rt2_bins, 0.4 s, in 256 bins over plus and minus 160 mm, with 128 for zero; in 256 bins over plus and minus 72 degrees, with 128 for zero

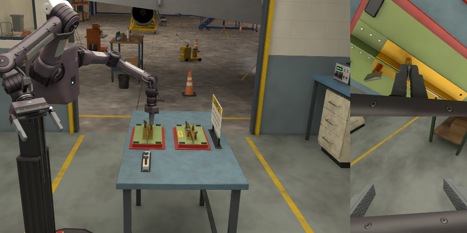R 227 -671 445, 59 -54 -60, -67 -74 1, 110. L 488 467 88, 0 -1 -100, 56 -83 0, 5. Base. Camera 653 -1698 853, 0 95 -31, 100 2 3

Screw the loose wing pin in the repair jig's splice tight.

0 128 128 128 128 128 128 0 128 128 128 128 128 46 240 128 128 128
